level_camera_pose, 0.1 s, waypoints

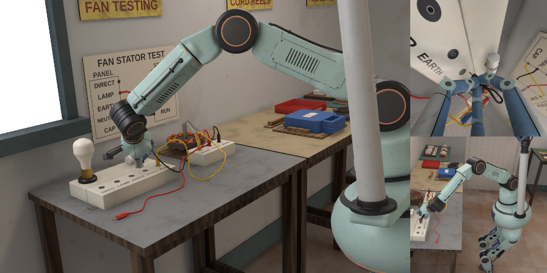R -219 426 1275, -4 67 74, -3 -74 67, 1, tips 0 -6 142, 9 2 144, -10 2 144. Base. Camera 517, -1 28 96, 100 5 0
R445606569496567574497426567001t500500500i500500500m500500500 B500500500

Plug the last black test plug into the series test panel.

R446607568496567574501426568006t500510494i478491485m522492485
